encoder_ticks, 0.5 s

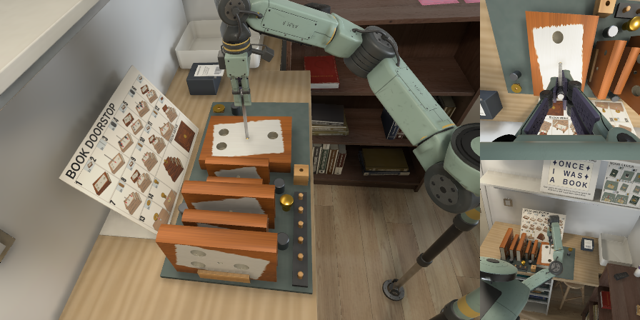R joints 42 110 -68 75 -75 115 -164, 765 -23 1075, 0 0 -100, -41 91 0, 7. Torso joints 608. Base. Camera 424 522 1570, 37 -53 -76, -88 -47 -10
2531,3296,1270,2900,1194,3358,177,7,608,0,0,2048

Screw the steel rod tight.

2549,3337,1221,2904,1245,3316,830,0,608,0,0,2048
